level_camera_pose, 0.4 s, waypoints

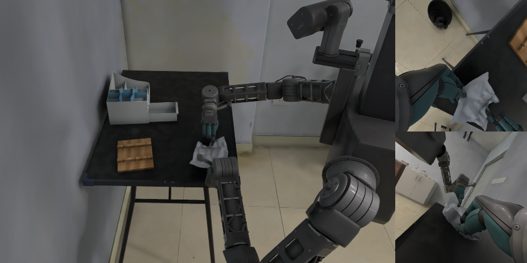R 74 927 1123, 2 81 -59, -13 -58 -80, 0, tips 15 41 125, 17 53 126, 7 44 72, -10 40 63. L 71 911 969, 7 26 96, 23 -94 23, 0, tips 18 -46 125, 22 -58 128, 5 -38 121, -13 -47 122. Base. Camera 1737, 1 61 79, 100 -2 0
R519732531502581441487442420000t500500500i500500500m500500500r500500500 L518728492507526596523406523000t500500500i500500500m500500500r500500500 B500500500

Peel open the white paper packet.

R519732532501575434487434426001t503530485i505470484m500500495r500500496 Lt504455470i495536482m501505497
